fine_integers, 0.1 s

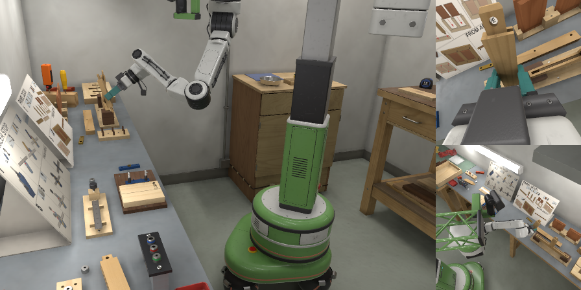R 776 258 160, 62 48 -62, 51 -85 -15, 39. Base. Camera -277 1631 622, 33 -87 -38, -93 -37 4
77627,25836,16027,-24749,-5867,-11282,3944,0,0,0

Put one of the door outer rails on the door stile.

79449,23634,17056,-23380,-6823,-12863,2952,2,-5,-1
